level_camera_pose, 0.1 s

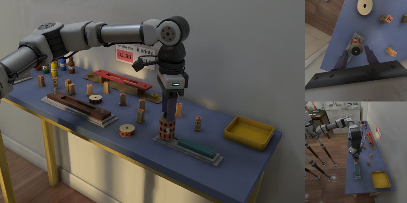R 60 381 710, 1 100 0, -18 1 98, 50. Camera 475, 2 44 90, 100 -5 0
R515595428501600500482501598050

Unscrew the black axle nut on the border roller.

R515595427501600500482501598015
